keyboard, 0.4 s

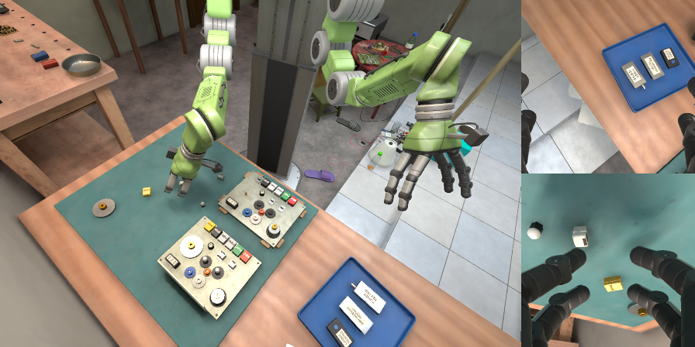R -196 604 411, -42 91 1, -3 0 -100, 36, tips 18 -25 147, 18 26 147, -18 25 147, -18 -25 147. L 367 398 265, 15 77 -62, -97 0 -24, 126, tips 18 74 147, 18 -74 147, -18 -74 147, -18 74 147. Base. Camera 1518, 6 80 60, 100 -8 0

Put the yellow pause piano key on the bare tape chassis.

R> a87 f3 s5 q11
